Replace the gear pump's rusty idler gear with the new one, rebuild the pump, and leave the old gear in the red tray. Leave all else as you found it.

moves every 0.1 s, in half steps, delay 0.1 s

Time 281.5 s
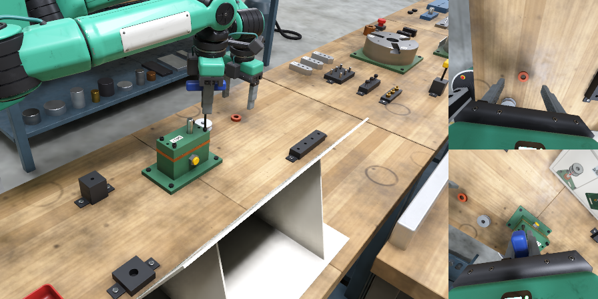C536 R495606437500600500512500401017e416563389 L517630493501600500575500434080e462562568

R497500499499558498500
R497500499500582500500
R497500499500600500500
R497500499499608498500
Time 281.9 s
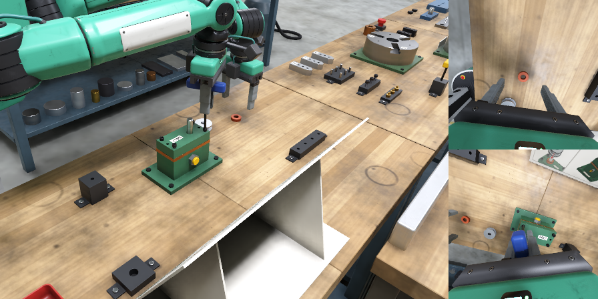C536 R495606437500600500467500406017e416563389 L517630493501600500575500434080e462562568

R497500499499612498500e500490506
R497500499499610498500
R497500499499608498500
R497500499499610498500
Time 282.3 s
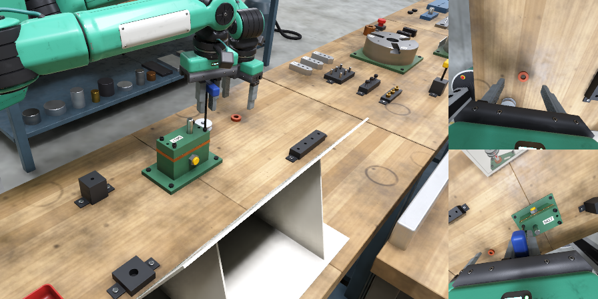C536 R495606437500600499409500459017e416560389 L517630493501600500575500434080e462562568

R497500499499610498500
R497500499499608498500
R497500499499608498500
R497500499499610498500
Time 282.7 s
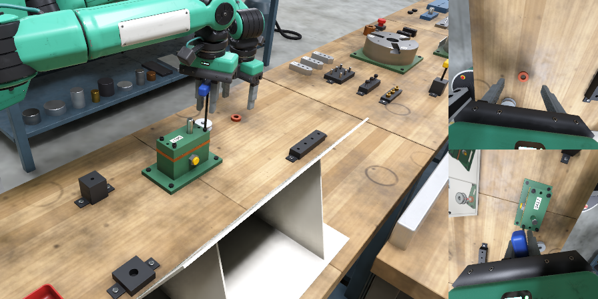C536 R495606437500600499407500538017e416559389 L517630493501600500575500434080e462562568

R497500499499610498500
R497500499499610498500
R497500499499610498500
R497500499499610498500
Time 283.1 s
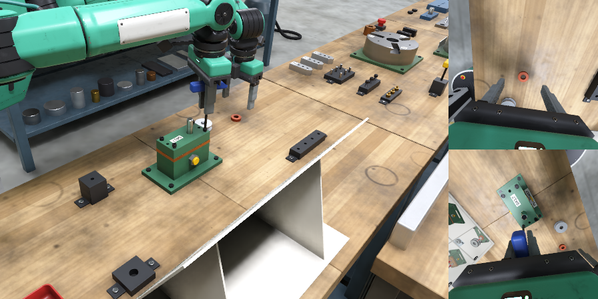C536 R495606437500600499464501593017e415558389 L517630493501600500575500434080e462562568

R497500499499608498500
R497500499499608498500
R497500499500610500500
R497500499500610500500
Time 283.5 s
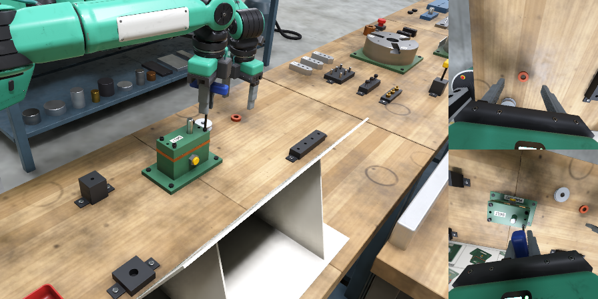C536 R495606437500600500543500590017e415556390 L517630493501600500575500434080e462562568

R498500501497610499500
R497500499497610499500e499486515
R497500499499608498500
R497500499499610498500
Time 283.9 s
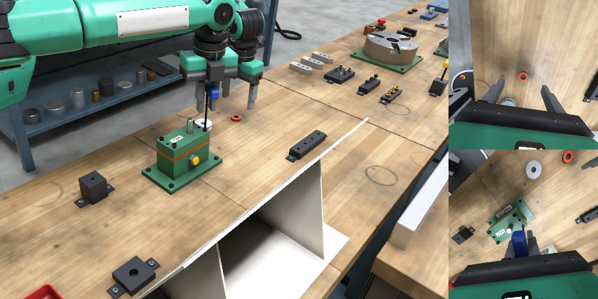C536 R495606437500600500595500531017e414553391 L517630493501600500575500434080e462562568

R497500499500606500500
R497500499500592500500
R497500499500572500500
R497494499500540500500
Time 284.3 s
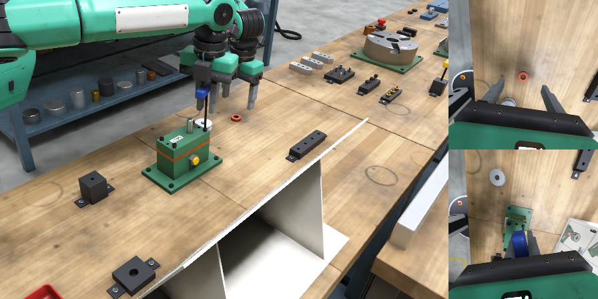C536 R495606437500600500592500461017e414551392 L517630493501600500575500434080e462562568

R497486499500508500500
R497484499499474498500
R497488499499446498500
R496494499500418500500
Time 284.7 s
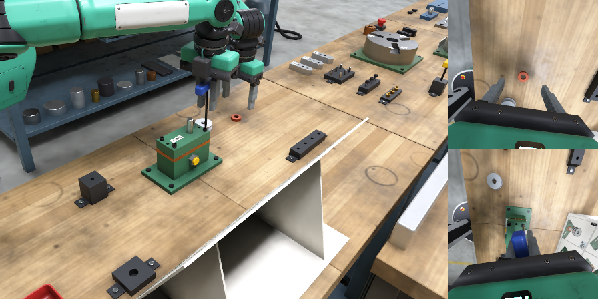C536 R495604437500600499593499463017e413550392 L517630493501600500575500434080e462562568

R496498499500400500500
R497498497500394500500
R496498499500392500500
R496498499500390500500
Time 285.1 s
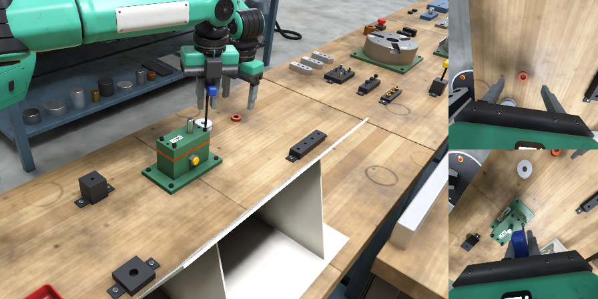C536 R495604437500600499594500534017e414552391 L517630493501600500575500434080e462562568

R496498499500392500500
R496496499500392500500
R496498499500390500500
R496498499500390500500
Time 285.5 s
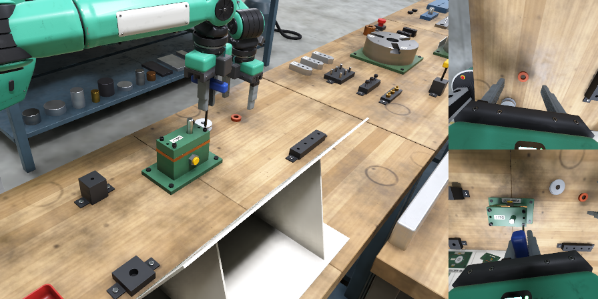C536 R495604437500600499540501591017e414554391 L517630493501600500575500434080e462562568

R497498499500390500500
R497498499502390499500
R496498499502390499500
R496498499500390500500
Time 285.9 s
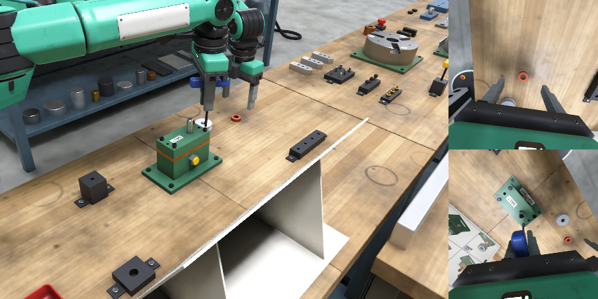C536 R495604437501600500461501592017e415556390 L517630493501600500575500434080e462562568

R497498499500390500500
R497498499500390500500
R497496499500392500500
R496498499500390500500
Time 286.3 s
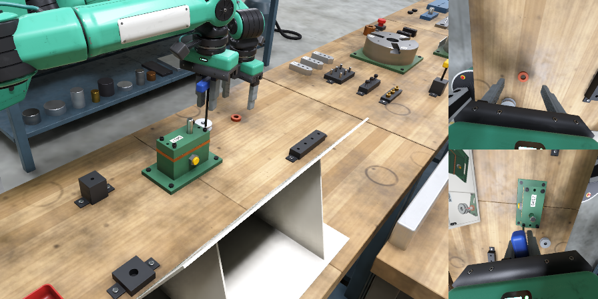C536 R495604437501600499407501536017e415558389 L517630493501600500575500434080e462562568

R496498499500390500500
R497498499500392500500
R497498499500392500500
R496498499500390500500
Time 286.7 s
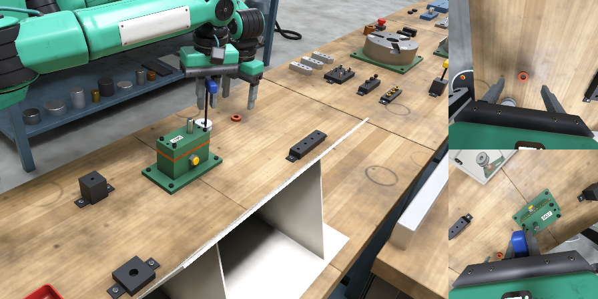C536 R495604437500600500410500457017e416560389 L517630493501600500575500434080e462562568

R496496499500390500500
R496496499500390500500
R498498501500392500500
R497502499500408500500
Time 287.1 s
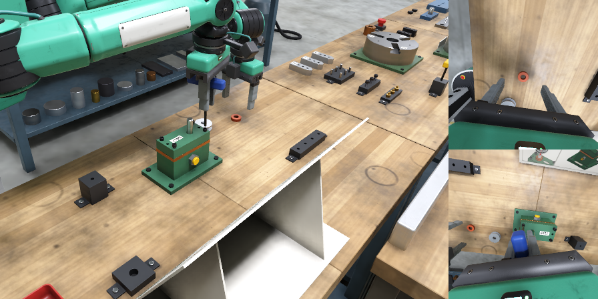C536 R495604437501600500469500405017e416561389 L517630493501600500575500434080e462562568

R496504499500428500500
R496504499500460500500
R496504499
R497506499
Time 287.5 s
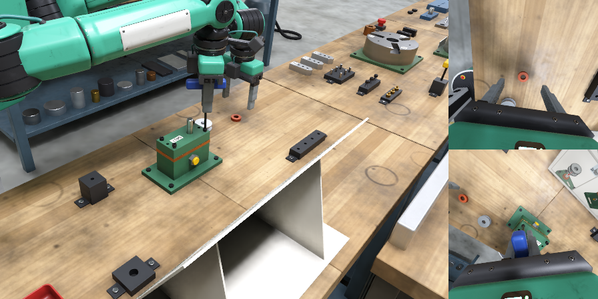C536 R495605437500600500512500401017e416563389 L517630493501600500575500434080e462562568

R497506499
hold
hold
R497500499500526500500
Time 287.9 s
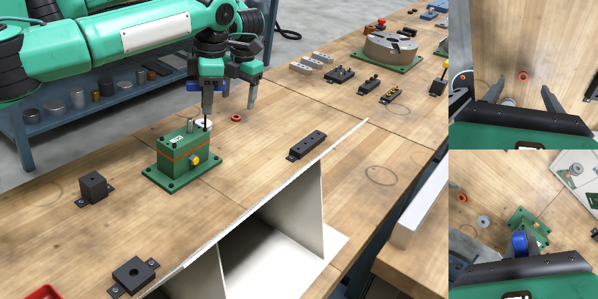C536 R495606437500600500512500401017e416563389 L517630493501600500575500434080e462562568

R497500499500556500500
R497500499499584498500
R497500499499602498500
R497500499499608498500e500492506
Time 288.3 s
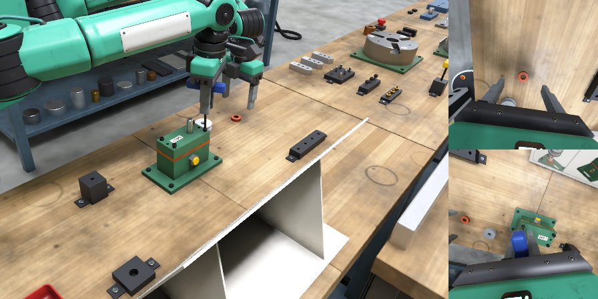C536 R495606437500600500467500406017e416563389 L517630493501600500575500434080e462562568

R497500499500610500500
R497500499499608498500
R497500499499610498500
R497500499499610498500
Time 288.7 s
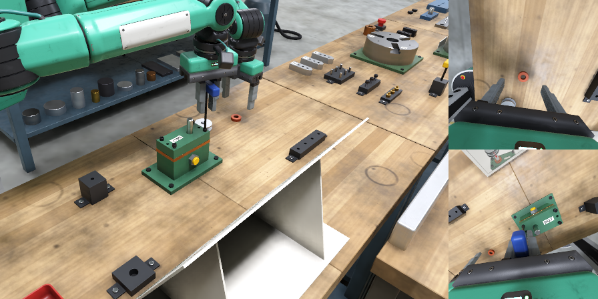C536 R495606437500600499409500459017e416561389 L517630493501600500575500434080e462562568

R497500499499610498500
R497500499499608498500
R497500499499610498500
R497500499499610498500
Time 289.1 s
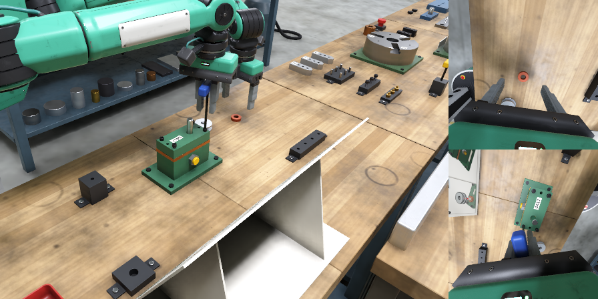C536 R495606437500600499407500538017e416560389 L517630493501600500575500434080e462562568

R497500499499610498500
R497500499499608498500
R497500499499610498500
R497500499499610498500
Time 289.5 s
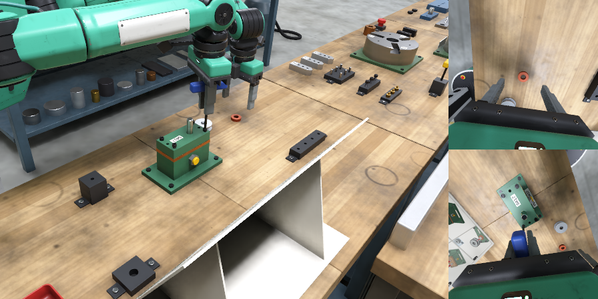C536 R495606437500600499463501593017e415558389 L517630493501600500575500434080e462562568

R497500499499610498500e501490510
R497500499499610498500
R497500499499610498500
R497500499500610500500
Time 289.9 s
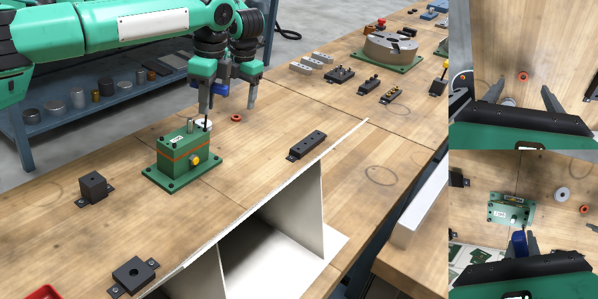C536 R495606437500600500543500590017e415556390 L517630493501600500575500434080e462561568

R497500499500610500500
R497500499498610501500
R497500499497610499500
R497500499499608498500
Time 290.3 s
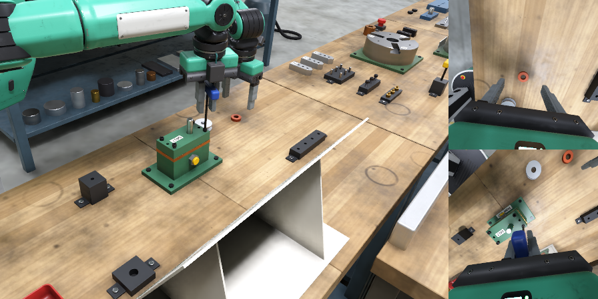C536 R495606437500600500595500531017e414554391 L517630493501600500575500434080e462562568

R497500499499606498500
R497500499500592500500
R497500499498572501500
R497492499500540500500
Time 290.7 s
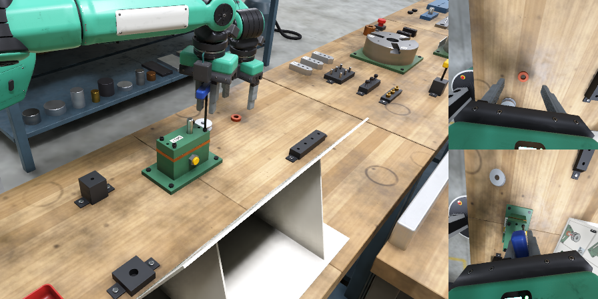C536 R495606437500600500592500461017e414552391 L517630493501600500575500434080e462562568

R497486499500508500500
R497484499500474500500
R496490499499446498500
R496496499499420498500
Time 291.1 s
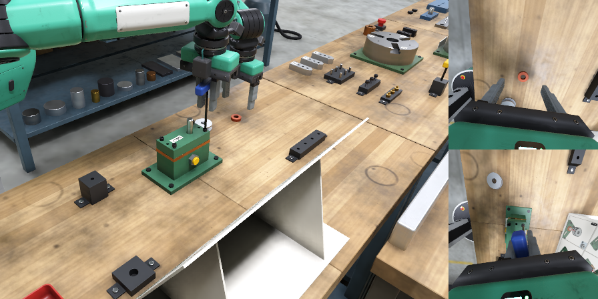C536 R495604437500600499593500463017e414551392 L517630493501600500575500434080e462562568

R496498499500400500500
R496498499500392500500
R497496499500392500500
R497496499500392500500
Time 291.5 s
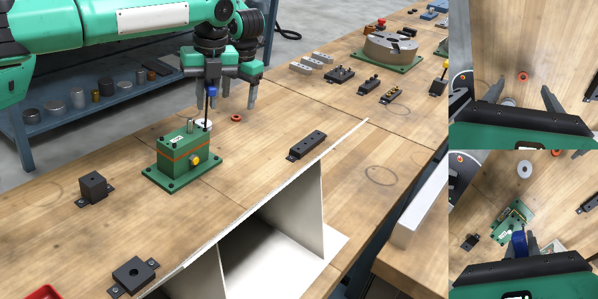C536 R495604437500600499594500534017e414553391 L517630493501600500575500434080e462562568

R496498499500390500500
R496500499500390500500
R496498499500390500500
R496498499500392500500
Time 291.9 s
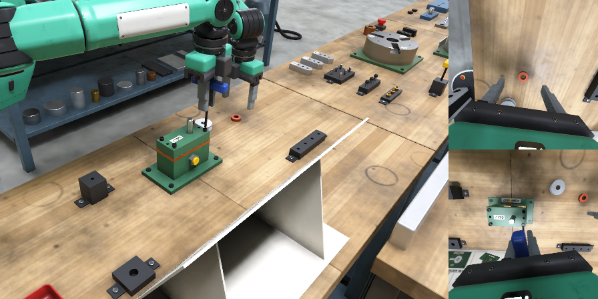C536 R495604437500600499540501592017e415555390 L517630493501600500575500434080e462562568

R497496499500390500500
R497498499500390500500
R496498499500390500500
R496498499500390500500
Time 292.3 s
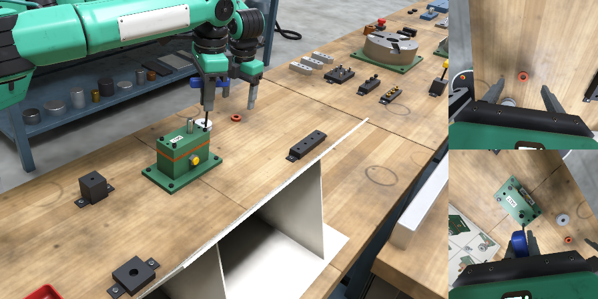C536 R495604437501600499462501592017e415557390 L517630493501600500575500434080e462562568

R497498499500390500500
R497498499500392500500
R496498499500392500500
R495498497500390500500
